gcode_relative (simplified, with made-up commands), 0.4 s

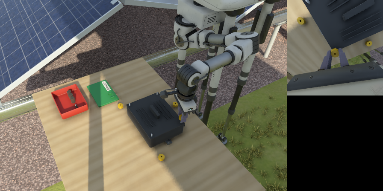R 546 388 105, 0 0 -100, -27 -96 0, 23. Base. Camera 1036 902 914, -36 -61 -70, -86 51 0

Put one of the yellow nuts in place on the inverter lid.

G91 G1 X0.1 Y0.1 Z-15.3 A0.0 B0.0 C0.0 S13.2
